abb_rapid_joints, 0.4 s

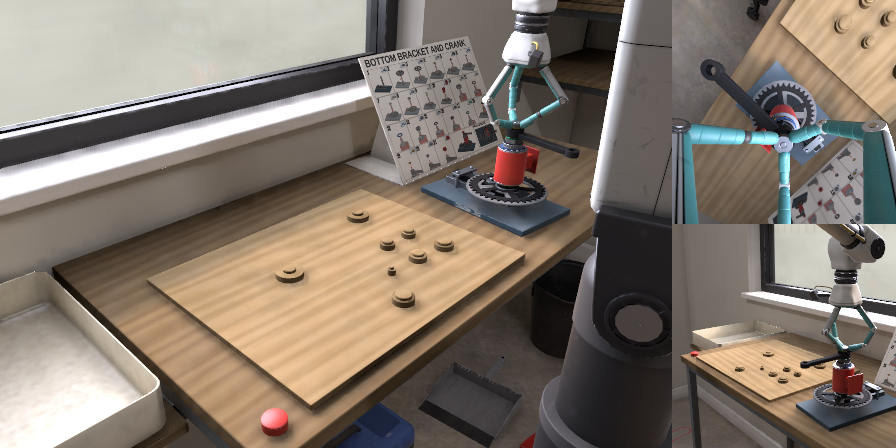R joints 54 105 -84 90 -80 62 168, 280 -649 156, 1 0 -100, 100 -9 1, 17, tips 0 -15 165, 13 7 167, -14 8 167. Torso joints 499. Base. Camera 13 477 532, 46 -76 -46, -86 -52 0
MoveAbsJ [54.5,105.3,-83.6,90.2,-80.4,61.6,168.3], vmax, fine, tool0;
g_MoveTo 17.3;
Set_thumb [0.0,-14.5,165.4];
Set_index [12.7,6.5,166.7];
Set_middle [-14.1,8.5,166.7];
Set_torso [499.3];
Set_base [0.0,0.0,0.0];

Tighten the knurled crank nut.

MoveAbsJ [54.5,105.2,-83.3,90.0,-80.6,62.1,157.2], vmax, fine, tool0;
g_MoveTo 19.9;
Set_thumb [0.0,-16.7,165.8];
Set_index [13.9,7.5,167.1];
Set_middle [-14.9,9.4,167.1];
